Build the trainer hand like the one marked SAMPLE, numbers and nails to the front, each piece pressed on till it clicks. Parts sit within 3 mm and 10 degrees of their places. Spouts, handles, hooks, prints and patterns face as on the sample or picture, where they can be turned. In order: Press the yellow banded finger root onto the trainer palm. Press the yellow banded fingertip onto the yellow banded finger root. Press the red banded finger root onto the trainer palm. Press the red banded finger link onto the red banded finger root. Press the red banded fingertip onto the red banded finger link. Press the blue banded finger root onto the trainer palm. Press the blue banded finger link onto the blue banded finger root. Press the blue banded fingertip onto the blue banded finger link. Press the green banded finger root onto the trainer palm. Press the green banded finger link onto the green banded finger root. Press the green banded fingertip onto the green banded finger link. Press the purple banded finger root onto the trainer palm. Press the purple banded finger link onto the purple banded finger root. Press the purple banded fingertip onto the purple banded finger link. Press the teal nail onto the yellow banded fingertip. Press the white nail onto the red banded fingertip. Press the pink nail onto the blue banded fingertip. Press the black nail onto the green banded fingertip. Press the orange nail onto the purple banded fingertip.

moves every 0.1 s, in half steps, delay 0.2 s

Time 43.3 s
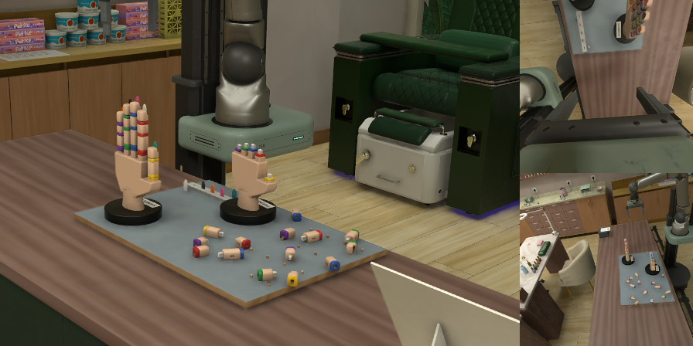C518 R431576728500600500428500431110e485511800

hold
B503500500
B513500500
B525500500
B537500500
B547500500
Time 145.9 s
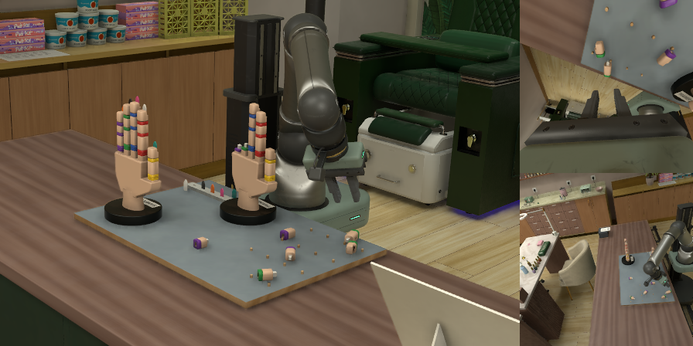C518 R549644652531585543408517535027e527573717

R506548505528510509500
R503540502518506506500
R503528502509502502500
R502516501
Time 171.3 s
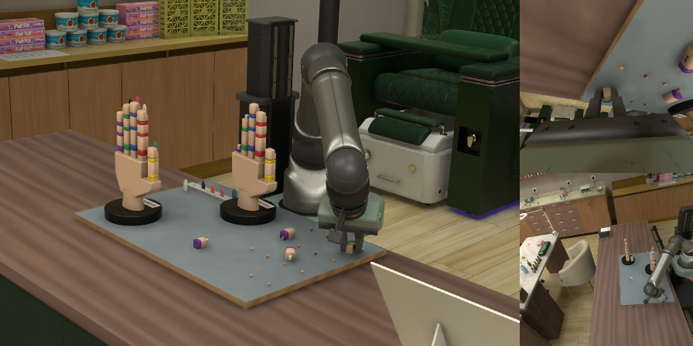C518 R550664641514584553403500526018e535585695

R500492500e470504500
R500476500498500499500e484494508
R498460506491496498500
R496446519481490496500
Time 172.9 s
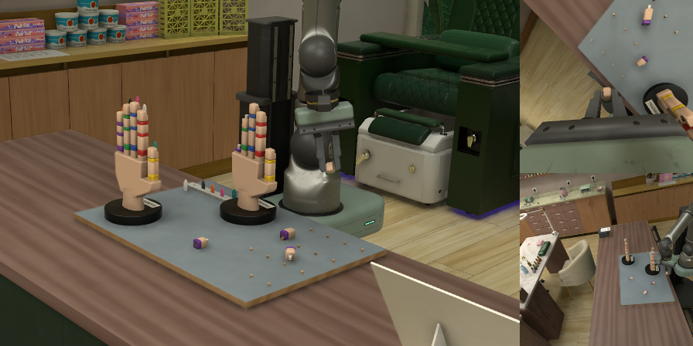C518 R539631670517598493402516490018e540552761

R459458551468484493500
R455458549468484493500e537514563
R452458547468484493500e527514551
R446460545469484491500e513512540
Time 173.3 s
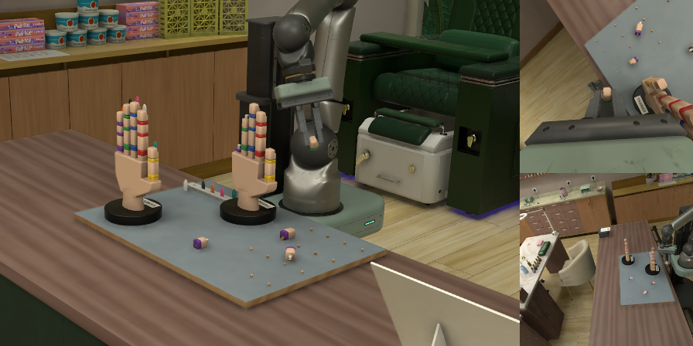C518 R531622681524593470405516475018e551554782

R443460539469484491500e504506521
R440462532469484491500e496500505
R435464523468484493500e483494492
R429466511466484495500e467490477
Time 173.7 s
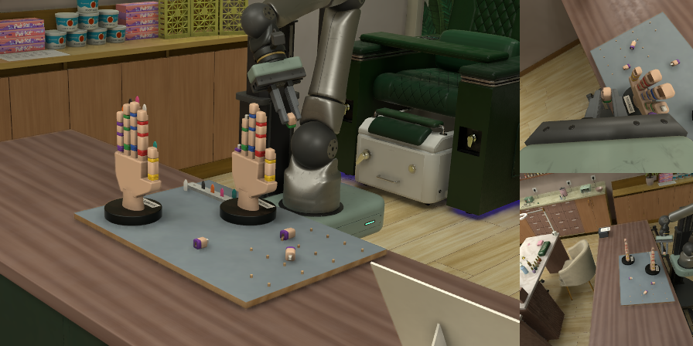C518 R519612691534581452410514460018e555556790

R431472495466484495500e456486462
R439482474469486494500
R455492463474490495500
R476504472484494498500
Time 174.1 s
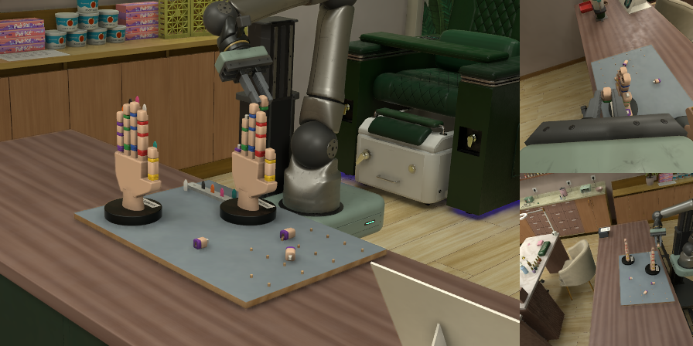C518 R504605694545564438416506446018e549554786

R492510487493498500500
R498510496
R498506499
R500504500
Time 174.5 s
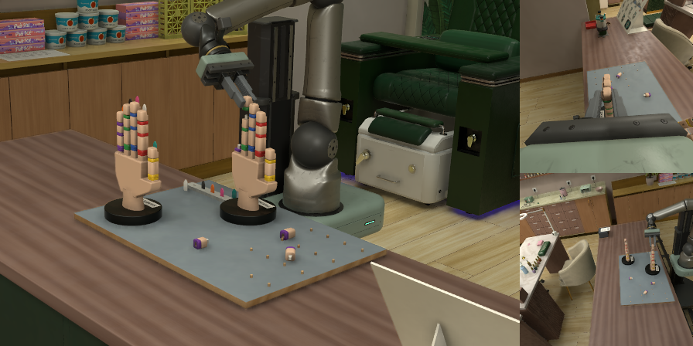C518 R498605689549554432419500441018e542553778

hold
hold
hold
R501504498502498501500
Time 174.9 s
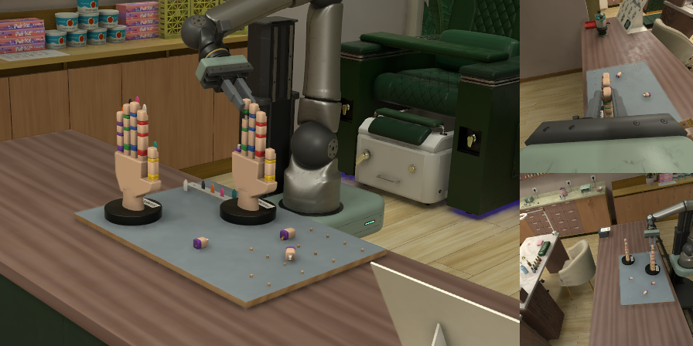C518 R497606688549554432419500441018e541552777

R503508500503498502500
R503512500503500502500
R502514501
R501518498502500501500
R501524498505500504500
